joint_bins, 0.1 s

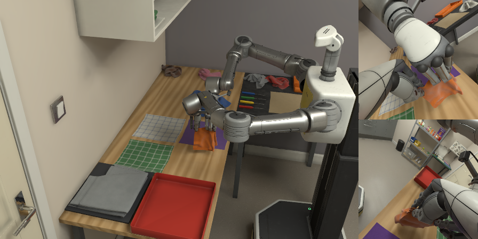R joints 90 50 -89 115 101 -37 -13, 560 5 158, 0 1 -100, 0 100 1, 0, tips 16 38 134, 25 52 135, 6 51 135, -11 52 131. L joints 84 44 -79 95 110 -49 -30, 645 7 158, -1 -1 -100, 0 100 -1, 0, tips 17 -40 134, 25 -54 136, 7 -54 135, -11 -52 131. Torso joints 682. Base. Camera 493 1594 1195, 13 -84 -53, -99 -15 0

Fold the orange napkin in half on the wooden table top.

128 128 128 128 128 128 128 0 128 128 128 128 128 128 128 128 128 128 128 128 128 128 128 128 128 128 128 0 128 128 128 128 128 128 128 128 128 128 128 128 128 128 128 128
